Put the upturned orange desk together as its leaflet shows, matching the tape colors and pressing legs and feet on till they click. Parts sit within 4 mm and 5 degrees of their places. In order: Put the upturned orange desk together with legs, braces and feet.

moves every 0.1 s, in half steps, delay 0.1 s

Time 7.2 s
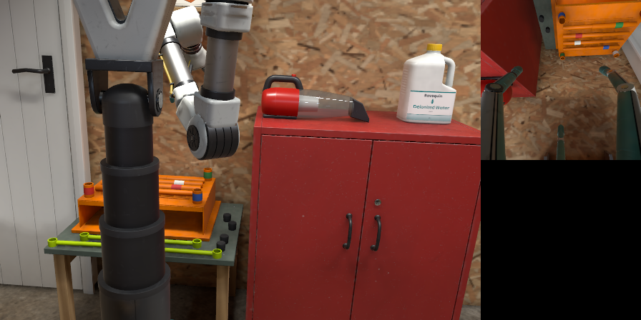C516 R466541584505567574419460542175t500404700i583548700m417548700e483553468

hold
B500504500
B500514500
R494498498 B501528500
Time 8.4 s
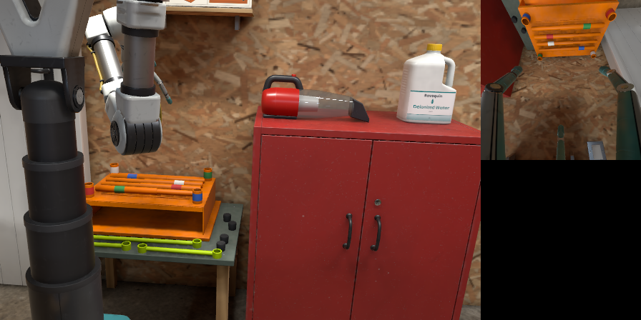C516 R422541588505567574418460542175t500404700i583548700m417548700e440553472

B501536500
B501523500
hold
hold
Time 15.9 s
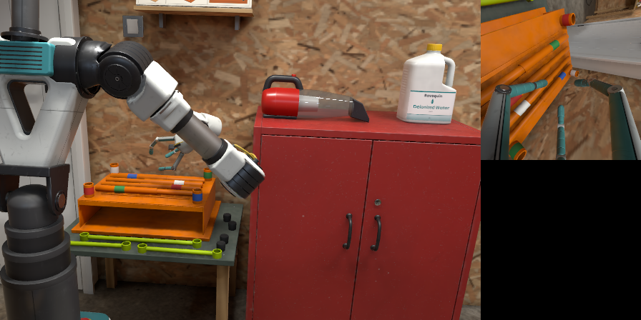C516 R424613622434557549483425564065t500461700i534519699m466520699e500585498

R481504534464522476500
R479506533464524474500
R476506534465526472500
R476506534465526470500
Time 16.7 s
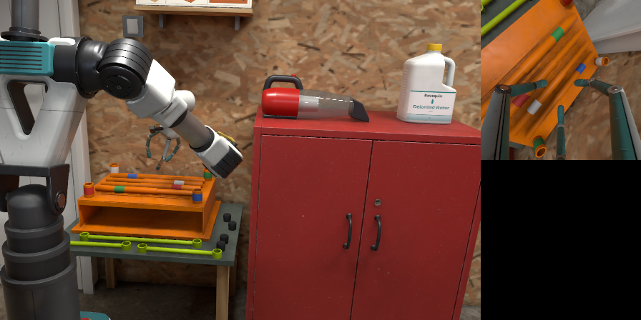C516 R420618632465588533487461591065t500461700i534519699m466520699e486582528

R474510536465524470500
R476510536465524470500
R476510536465524470500
R476510534465524470500
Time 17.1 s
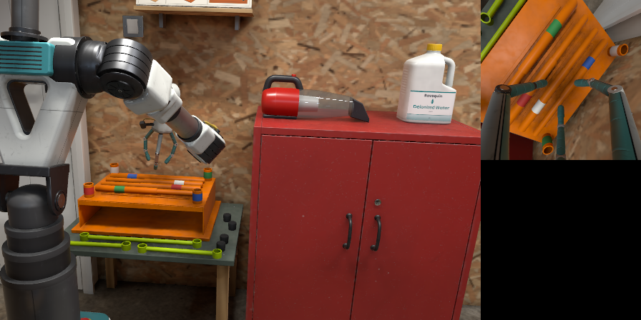C516 R418621637483597518495481598065t500461700i534519699m466520699e473576544

R478514531469522473500
R481518526476520478500
R489526515484512484500
R494532506
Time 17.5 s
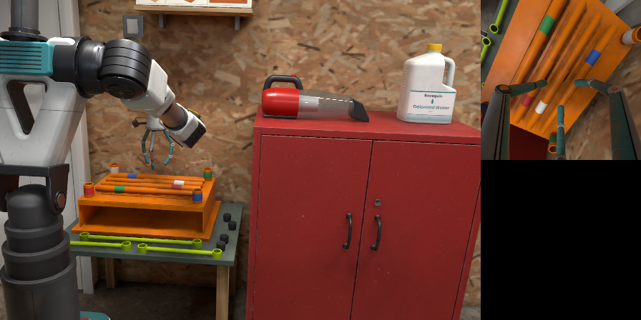C516 R415624641497600502505498600065t500461700i534519699m466520699e457568556

R497526501
hold
hold
hold
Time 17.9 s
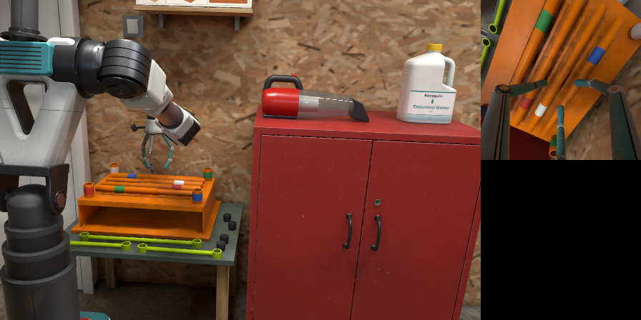C516 R415628642500600500506500600065t500461700i534519699m466520699e453567558

hold
Rt500499500i489494500m511494500
Ri487493501m513493501
Ri487493501m512493501
Ri490494500m510494500
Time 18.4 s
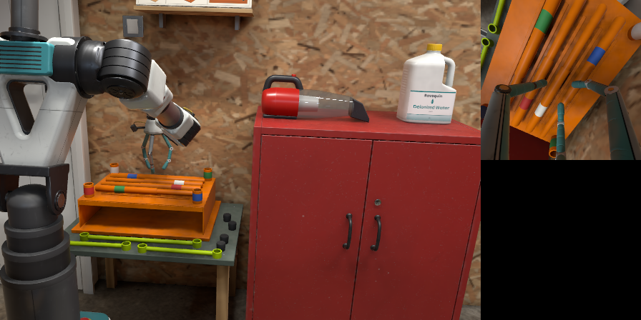C516 R415628642500600500506500600053t500460700i525515700m474515700e453567558

hold
hold
hold
hold
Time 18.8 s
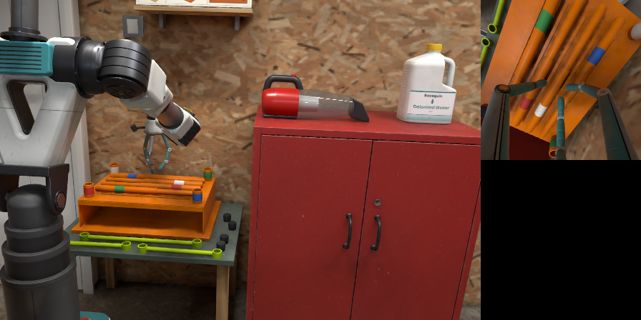C516 R415628642500600500506500600038t500460700i516509700m484509700e453567558

hold
R504510499500502500500
R510526501
R516544503
R518556504
R514554502
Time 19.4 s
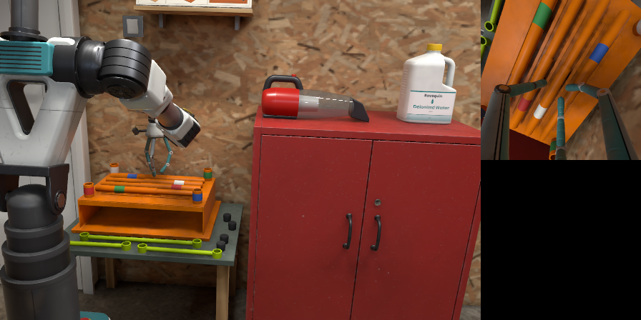C516 R417632642500600500507500600038t500460700i516509700m484509700e453568558

R508546501
R503534499
R501524498
R499514497
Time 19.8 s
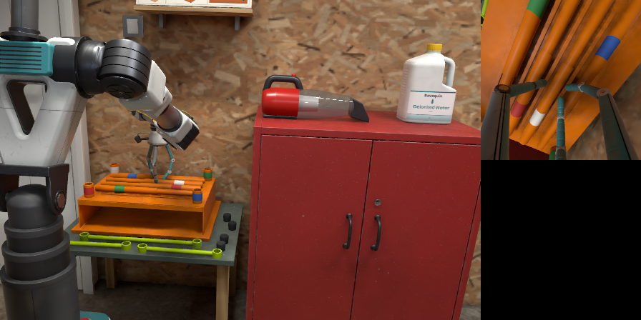C516 R418640643500600500507500600038t500460700i516509700m484509700e452570557

hold
hold
hold
hold
Rt500512501i490494500m510494500
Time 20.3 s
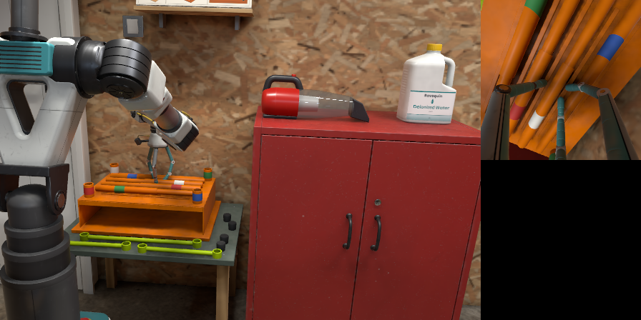C516 R418641643500600500507500600038t500460700i516509700m484509700e451571556

Rt500520497
Rt500522495
Rt500522494i495497499m505496499
Rt500522494i492492497m507491497
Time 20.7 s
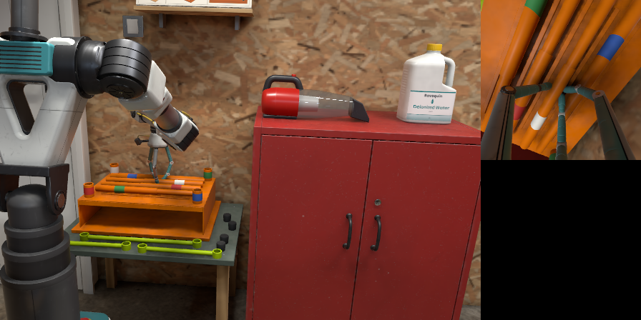C516 R418641642500600500507500600021t500474698i509508701m491509701e452571556

Rt500522493i490486494m510485494
Rt500522493i489480492m511479492
Ri489476492m511476492
Ri489476491m511476491
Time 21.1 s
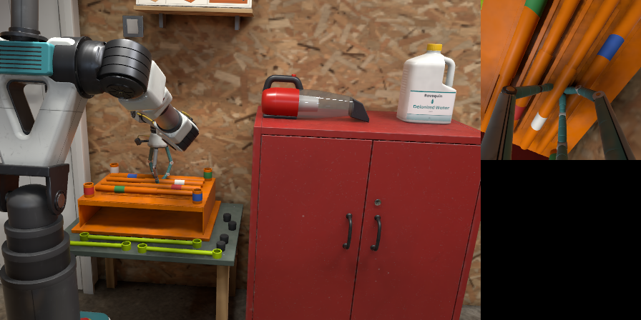C516 R418642643500600500507500600019t500476698i508509701m492509701e452571556

hold
hold
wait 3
R499494497
hold
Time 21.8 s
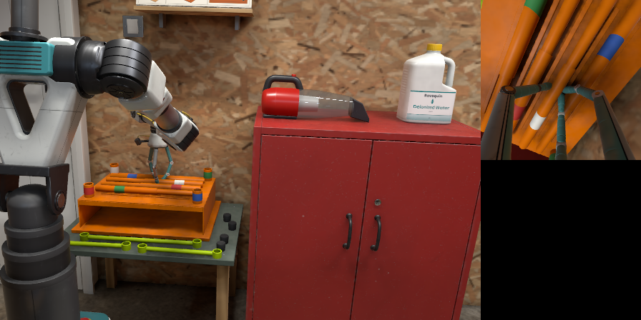C516 R418641643500600500507500600018t500472698i508506700m492506700e452571556

hold
Rt500498501i499498499m506496499
Rt500511498i483489492m517489492
Rt500526492i468481482m531481482
Rt500539485i459475474m538475474
Rt500539485i462475475
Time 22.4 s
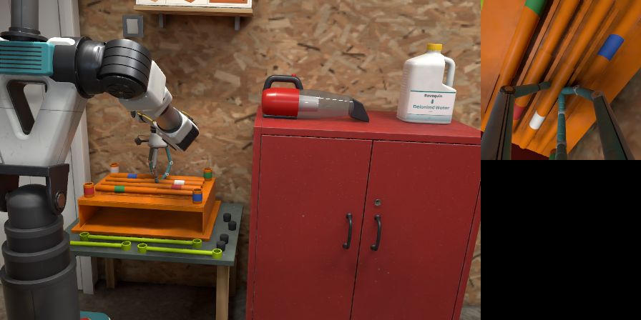C516 R419641643500600500507500600015t500470699i505504699m496504699e452571556

Rt500537486i460475473m536474475
R499488497t500535488i460474474
R499478497m535473476
R499460497
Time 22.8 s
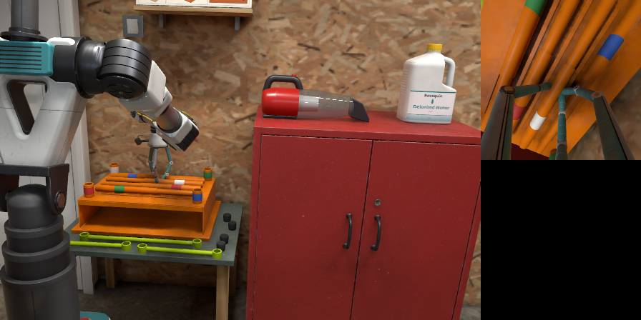C516 R418641643500600500507500600014t500472698i504505699m497505699e452571556

R496442499500502500500m536472475
R491426501503504505500m539474473
R479416506507510511500
R467410511515514518500e521492500
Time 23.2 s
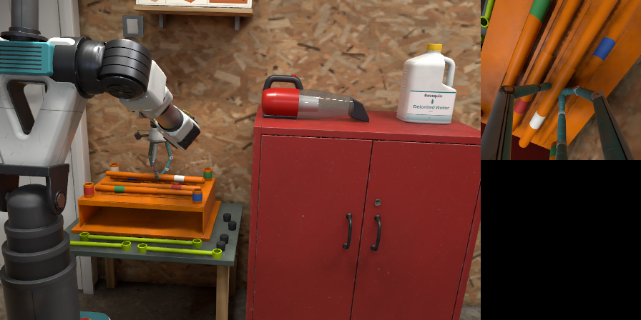C516 R418634643499600500508500600013t500472698i503505699m497505699e453569557

R455406517522520524500
R445404520525524527500
R440404523528526532500
R438408522529526534500
